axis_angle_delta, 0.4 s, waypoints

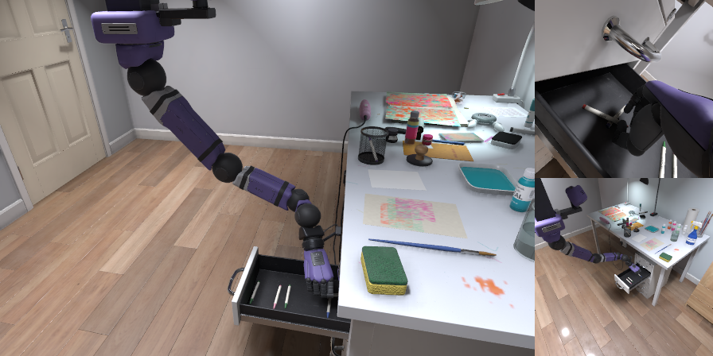R 599 -239 19, 14 -11 -98, 29 -95 14, 3, tips 18 32 104, 18 63 105, 6 36 87, -9 31 79, -18 32 70. Base. Camera 610 -987 803, -20 86 -47, 98 22 -2

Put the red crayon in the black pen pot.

position: 0.1 0.1 -1.7; rotation: 0.26 0.14 0.96 0.1; gripper: 0.3; thumb: 0.0 -0.1 0.0; index: 0.0 0.1 0.1; middle: 0.0 0.0 0.0; ring: 0.0 0.0 0.0; little: 0.0 0.0 0.1
base: 0.0 0.0 0.0
